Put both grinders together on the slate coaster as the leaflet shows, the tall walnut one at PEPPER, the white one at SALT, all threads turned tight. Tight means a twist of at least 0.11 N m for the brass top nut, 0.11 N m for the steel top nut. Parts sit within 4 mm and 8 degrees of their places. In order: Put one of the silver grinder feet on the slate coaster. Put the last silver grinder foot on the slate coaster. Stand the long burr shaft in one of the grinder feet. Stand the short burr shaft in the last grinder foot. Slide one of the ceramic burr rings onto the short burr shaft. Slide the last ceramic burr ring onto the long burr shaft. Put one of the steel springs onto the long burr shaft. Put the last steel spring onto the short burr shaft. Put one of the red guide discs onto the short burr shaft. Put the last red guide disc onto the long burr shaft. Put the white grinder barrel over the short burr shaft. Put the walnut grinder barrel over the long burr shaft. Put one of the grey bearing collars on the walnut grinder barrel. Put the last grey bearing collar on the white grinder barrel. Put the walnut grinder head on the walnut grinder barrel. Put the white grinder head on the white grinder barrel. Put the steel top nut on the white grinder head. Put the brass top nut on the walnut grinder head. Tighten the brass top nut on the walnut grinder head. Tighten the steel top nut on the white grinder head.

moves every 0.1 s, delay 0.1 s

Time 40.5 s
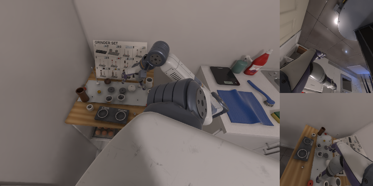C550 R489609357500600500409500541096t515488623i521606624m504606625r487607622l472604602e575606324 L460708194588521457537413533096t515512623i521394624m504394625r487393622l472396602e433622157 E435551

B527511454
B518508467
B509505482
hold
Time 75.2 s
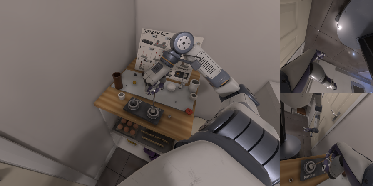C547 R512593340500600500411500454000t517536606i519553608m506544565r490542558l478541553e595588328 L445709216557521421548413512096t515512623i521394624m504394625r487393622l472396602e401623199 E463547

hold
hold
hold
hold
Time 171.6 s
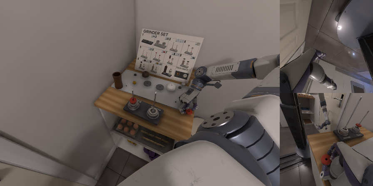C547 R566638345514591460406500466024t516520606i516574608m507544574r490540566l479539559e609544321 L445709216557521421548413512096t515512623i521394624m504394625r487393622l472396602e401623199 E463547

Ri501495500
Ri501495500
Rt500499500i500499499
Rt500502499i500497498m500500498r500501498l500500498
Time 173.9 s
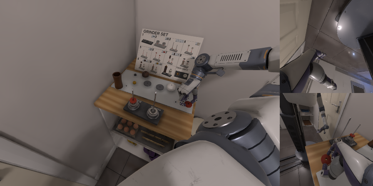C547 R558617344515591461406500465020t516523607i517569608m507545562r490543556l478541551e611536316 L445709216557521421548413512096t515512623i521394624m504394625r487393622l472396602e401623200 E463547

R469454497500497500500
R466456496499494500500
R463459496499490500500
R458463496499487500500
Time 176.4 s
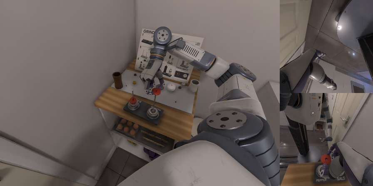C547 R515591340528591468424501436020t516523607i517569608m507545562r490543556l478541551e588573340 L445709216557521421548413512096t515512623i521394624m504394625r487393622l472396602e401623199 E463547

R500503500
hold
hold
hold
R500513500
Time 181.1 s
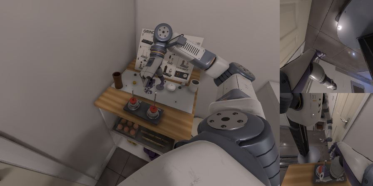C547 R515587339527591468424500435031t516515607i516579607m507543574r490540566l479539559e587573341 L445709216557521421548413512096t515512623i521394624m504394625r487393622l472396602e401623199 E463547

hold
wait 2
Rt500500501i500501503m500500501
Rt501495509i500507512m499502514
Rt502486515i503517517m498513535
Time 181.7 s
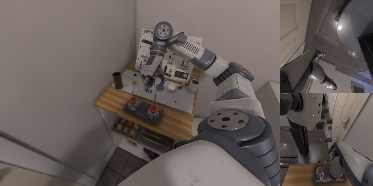C547 R515587339528591468424500435031t516515608i516580609m507543575r490540566l479539559e587572341 L445709216557521421548413512096t515512623i521394624m504394625r487393622l472396602e401623199 E463547

Rt500478514i504525512m499544547
Rt497479507i505518504m501554535
Rt501486501i506507500m502548515
Rt499494499i504500500
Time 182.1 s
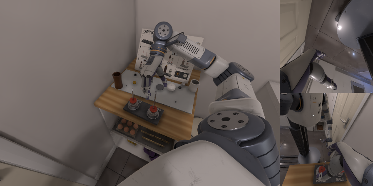C547 R515587339528591468424500435091t515491624i520605624m506589625r490540566l479539559e587572341 L445709216557521421548413512096t515512623i521394624m504394625r487393622l472396602e401623199 E463547

Rm500511500
hold
R500500501t499506501i500498500m500497499
R498501513501501501500t500517502i500490500m500489500
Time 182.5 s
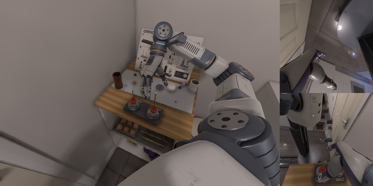C547 R515587339528591468424500435096t515488623i523602625m506606626r490540566l479539559e587572341 L445709216557521421548413512096t515512623i521394624m504394625r487393622l472396602e401623199 E463547

R497502528502503501500m500489500
R508505539505505503500t500506500i501493499m500488500
R523509542508507505500t500504500i501499499m500495500
R538513538510509506500i500496500m500495500
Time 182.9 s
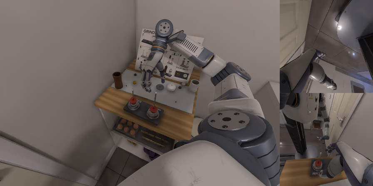C547 R517588351523593471421501439074t515503625i524592626m506592625r490540566l479539559e585573342 L445709216557521421548413512096t515512623i521394624m504394625r487393622l472396602e401623199 E463547

R544514533511510506500t500505500i500499500m500499500
R546515531512510506500t500501500i500498500m500498500
R546515532512510506500t500503500i500499500
R545515532512510506500t500499500
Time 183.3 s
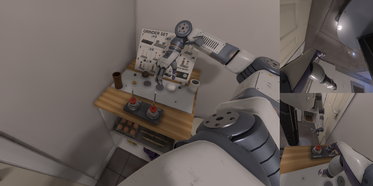C547 R533594366511598482413501451068t515506625i524589626m506589625r490540566l479539559e599562333 L444709216557521421548413512096t515512623i521394624m504394625r487393622l472396602e400623199 E463547

R545515531512510506500i500499500m500499500e519454474
R547515529510508505500e511467481
R549516527508507505500e507481487
R550518524506505503500e504490492
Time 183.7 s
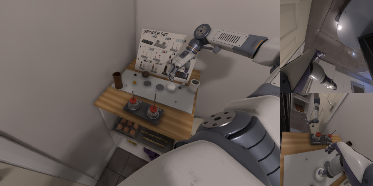C547 R552601378502600496407500462068t515506625i524588625m506588625r490540566l479539559e608544323 L445709216557521421548413512096t515512623i521394624m504394625r487393622l472396602e401623200 E463547

R551519521e501501499
R550519519e497507506
R550519517e496513508
R543516514
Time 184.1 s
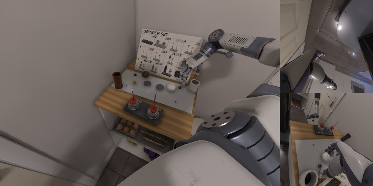C547 R572608387499600500406499466068t515506625i524588625m506588625r490540566l479539559e608543322 L445709216557521421548413512096t515512623i521394624m504394625r487393622l472396602e401623200 E463547

R534513511
R520508506
R508503502
hold
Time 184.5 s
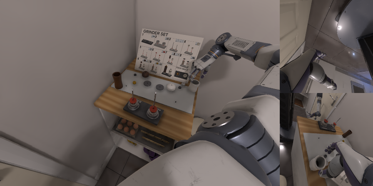C547 R584613391499600500406499465068t515506625i524588625m506588625r490540566l479539559e606549325 L444709216557521421548413512096t515512623i521394624m504394625r487393622l472396602e401623199 E463547

hold
hold
hold
hold
R500510500
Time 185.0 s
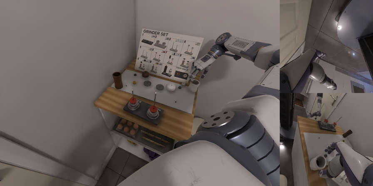C547 R584613391500600500406500465068t515506625i524588625m506588625r490540566l479539559e607549325 L445709216557521421548413512096t515512623i521394624m504394625r487393622l472396602e401623199 E463547

R500520500
R500525500
R500523500
R500514500
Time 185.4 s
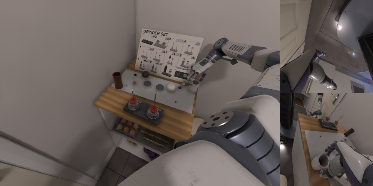C547 R584620391500600499406500465068t515506625i524588625m506588625r490540566l479539559e606551326 L445709216557521421548413512096t515512623i521394624m504394625r487393622l472396602e401623199 E463547

hold
hold
hold
Rt500504500i500495500m500495500
hold
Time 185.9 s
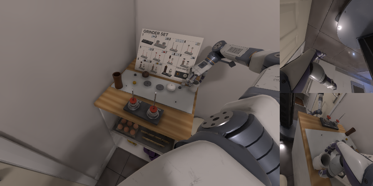C547 R584622391500600500406500465068t515506625i524588625m506588625r490540566l479539559e606552327 L445709216557521421548413512096t515512623i521394624m504394625r487393622l472396602e401623200 E463547

Rt500504500i500495500m500495500
Rt500504500i500495500m500495500
Rt500504500i500495500m500495500
Rt500504500i500495500m500495500
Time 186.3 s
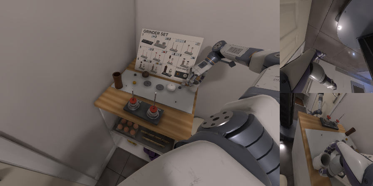C547 R584622391500600500406500465057t515510625i524582626m506582625r490540566l479539559e606552327 L445709216557521421548413512096t515512623i521394624m504394625r487393622l472396602e401623199 E463547

Rt500504500i500495500m500495500
Rt500504500i500495500m500495500
Rt500499500i500499500m500495500
Rt500505499i500498499m500498499
Rt501517498i499493499m500494498r500500498l500500498
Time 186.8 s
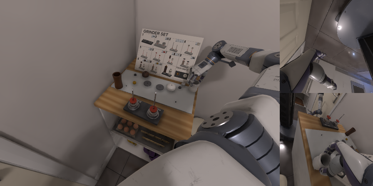C547 R584622391500600500406500465049t515513625i524577626m506576626r490540566l479539559e606552327 L445709216557521421548413512096t515512623i521394624m504394625r487393622l472396602e401623199 E463547

Rt502529495i499487498m500490497r500500497l501500497
Rt502530493i499486497m500487496
Rt502530493i498483497m500485496r500500497l501501497
Rr500500497
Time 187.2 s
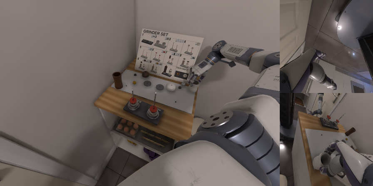C547 R584622391500600500406500465045t515516624i524577625m506576625r490540563l479539557e606552327 L445709216557521421548413512096t515512623i521394624m504394625r487393622l472396602e401623199 E463547

Rl500500498
Rr500500497l500500498
R499498500
R496486499r500501497l500501498
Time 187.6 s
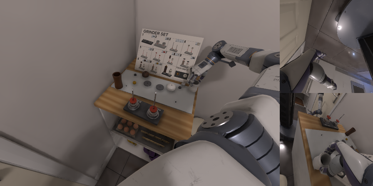C547 R584622391500600500406500465045t515515625i524576625m506575625r490540560l479540554e606552327 L445709216557521421548413512096t515512623i521394624m504394625r487393622l472396602e401623199 E463547

R491472497
R477466491
R463468485r499501499l500501499
R455471482
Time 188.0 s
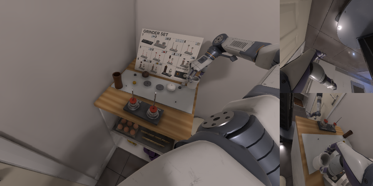C547 R578612389500600500406500465045t515515625i524576626m506575625r490541557l479541552e607547324 L444709216557521421548413512096t515512623i521394624m504394625r487393622l472396602e401623199 E463547

R454471483
R454472483r500501499l500500499
R453473482500499501500
R452475482500497501500
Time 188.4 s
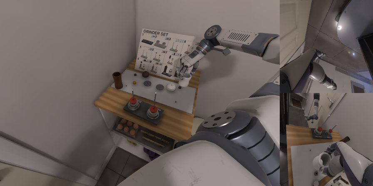C547 R559601381501600500406500465045t515515625i524576626m506575625r490542556l478542551e609540320 L445709216557521421548413512096t515512623i521394624m504394625r487393622l472396602e401623199 E463547

R451478482500494501500
R449482481500491501500
R449485481500489501500
R449486481499488500500
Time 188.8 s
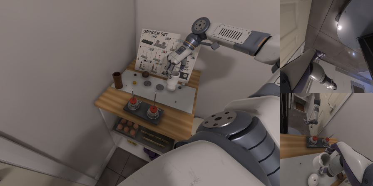C547 R539592374500600500410500456045t515515625i524576626m506575625r490542556l478542551e608543322 L445709216557521421548413512096t515512623i521394624m504394625r487393622l472396602e401623200 E463547

R449487481499488500500
R448487481500487500500
R448487480500487500500
R447486480500487500500
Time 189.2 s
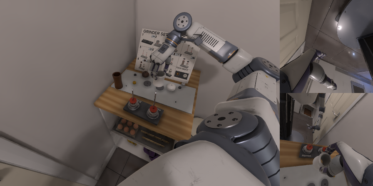C547 R521587367500600500418500443045t515515625i524576626m506575625r490542556l478542551e598564334 L444709216557521421548413512096t515512623i521394624m504394625r487393622l472396602e401623199 E463547

R447487480499487501500
R448487480499488501500e448512527
R450489480500488500500e453501523
R461498484500491500500
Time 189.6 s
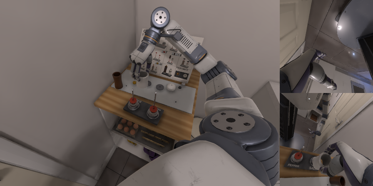C547 R497581358500600500431500428045t515515625i524576625m506575625r490542556l478542551e576575347 L445709216557521420548413512096t515512623i521394624m504394625r487393622l472396602e401623199 E463547

R474507490500495500500
R489508496500498501500
R497503499
hold
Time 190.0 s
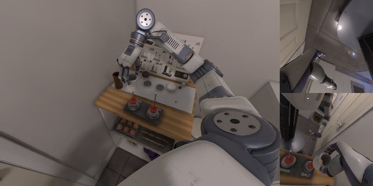C547 R488583354500600500436500423045t515515625i524576626m506575625r490542556l478542551e566575351 L445709216557521421548413512096t515512623i521394624m504394625r487393622l472396602e401623199 E463547

hold
hold
hold
hold
R500513499501500499500
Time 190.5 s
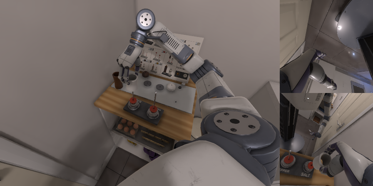C547 R488583354500600500436500423045t515515625i524576626m506575625r490542556l478542551e566576351 L445709216557521421548413512096t515512623i521394624m504394625r487393622l472396602e401623199 E463547

R499528498502500498500
R498539497504500496500
R497541496505500496500
R497538496505500496500
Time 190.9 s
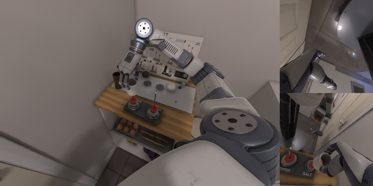C547 R488592353502600503436504423045t515515625i524576626m506575625r490542556l478542551e567579349 L445709216557521421548413512096t515512623i521394624m504394625r487393622l472396602e401623199 E463547

R497531497505500496500
R498518498
R499507499
hold
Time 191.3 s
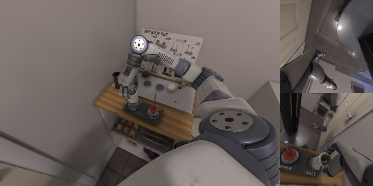C547 R487604353508599509436512424045t515515625i524576626m506575625r490542556l478542551e568582348 L445709216557521421548413512096t515512623i521394624m504394625r487393622l472396602e401623199 E463547

hold
hold
R500501500
R500503500
R500505500
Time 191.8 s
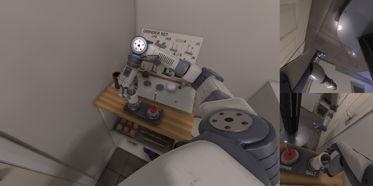C547 R487605352508599509436512424045t515515625i524576626m506575625r490542556l478542551e568582348 L445709216557521421548413512096t515512623i521394624m504394625r487393622l472396602e401623199 E463547

R500506500
R500506499
R500506499
R499506499
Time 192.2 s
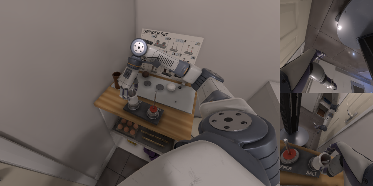C547 R487607352508599509436512424045t515515625i524576626m506575625r490542556l478542551e569583347 L445709216557521421548413512096t515512623i521394624m504394625r487393622l472396602e401623199 E463547

R499506499
R499506499
R500505500
R501504501
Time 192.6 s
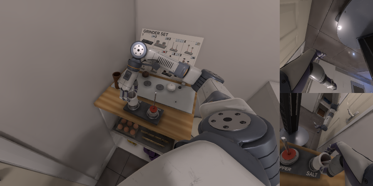C547 R487610352508599509436512424045t515515625i524576625m506575625r490542556l478542551e569584347 L445709216557521421548413512096t515512623i521394624m504394625r487393622l472396602e401623199 E463547

R501503502t503530493r500501500
R502502502
R502502502499500501500
R502502503497500502500
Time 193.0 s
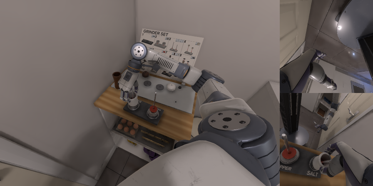C547 R487611353508599509436512424045t515515625i524576625m506575625r490543556l478542551e569584347 L445709216557521421548413512096t515512623i521394624m504394625r487393622l472396602e401623199 E463547

R503502503496500504500
R503502503495500505500
R502503503495500504500
R501503502496500503500
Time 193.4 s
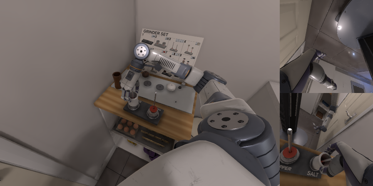C547 R488612353503600504436505423045t515515625i524576625m506575625r490543556l478542551e572585345 L445709216557521421548413512096t515512623i521394624m504394625r487393622l472396602e401623199 E463547

R500503501
R500503500499500501500
hold
hold
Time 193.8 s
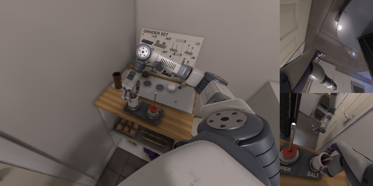C547 R488613354500600500436500423045t515515625i524576625m506575625r490543556l478542551e572586345 L445709216557521421548413512096t515512623i521394624m504394625r487393622l472396602e401623199 E463547

Rt502524495i499487498m499489497
Rt501509499i500495499m500496499
Rt500499500i500501500m500501500
Rt500497500i500503500m501503500
Rt500496500i500505500m500505500
Rt500489500i500513500m500513500r500500503l500499501
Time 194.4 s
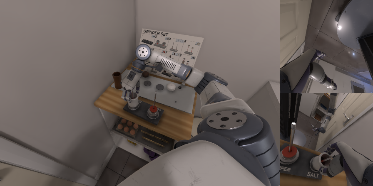C547 R488613354500600500436500423049t515513625i524578626m506577625r490543556l478542551e572586345 L445709216557521421548413512096t515512623i521394624m504394625r487393622l472396602e401623199 E463547

Rt500491500i500510500m500511500r500500504l501498505
Rt500495500m500507500r500499503l500499504
R500499500r500498506l500499503
R500489500t500501500i500499500l500500502
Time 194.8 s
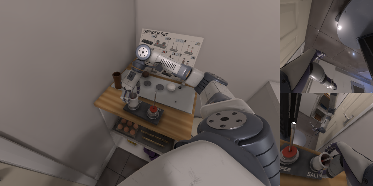C547 R488613354500600500436500423070t515504625i524589626m506588625r490543560l478540554e572586345 L445709216557521421548413512096t515512623i521394624m504394625r487393622l472396602e401623199 E463547

R500476500r500500503
R500464500r500500502l501500502
R500458500t500501500
R500462500l500500502e494485508
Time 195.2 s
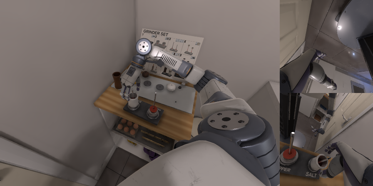C547 R488605354500600500436500423069t515505625i524588626m506589626r490541564l478540557e571583346 L445709216557521421548413512096t515512623i521394624m504394625r487393622l472396602e401623199 E463547

R500471500r500499501l500500502
R500484500
R500494500
hold
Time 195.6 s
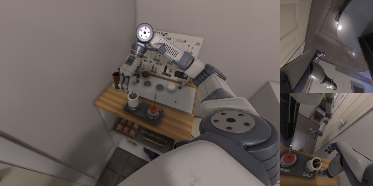C547 R488593354500600500436500423068t515505625i524588626m506589626r490540566l478539559e569579349 L445709216557521421548413512096t515512623i521394624m504394625r487393622l472396602e401623200 E463547

hold
hold
R491503514500505500500
R482507529500510500500
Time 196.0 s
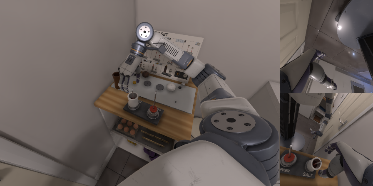C547 R488593354500600500436500423068t515505625i524588626m506589626r490540566l478539559e569579349 L445709216557521421548413512096t515512623i521394624m504394625r487393622l472396602e401623199 E463547

R474510542500514500500
R471511548500516500500
R470511550500517500500
R470512550501518500500
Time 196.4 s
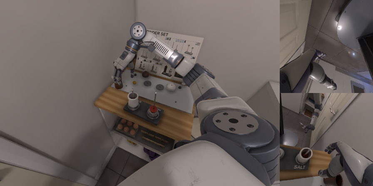C547 R477597371500600499422499438068t515505625i524588626m506589626r490540566l478539559e560580351 L445709216557521421548413512096t515512623i521394624m504394625r487393622l472396602e401623199 E463547

R470511550501518500500
R470511549501517500500
R474509542501514500500
R480507532501511500500
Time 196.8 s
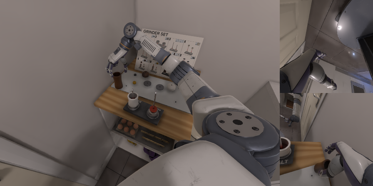C547 R465601391500600499409500458068t515505625i524588626m506589626r490540566l478539559e545579354 L445709216557521421548413512096t515512623i521394624m504394625r487393622l472396602e401623199 E463547

R489504518502507500500
R496502507
hold
hold
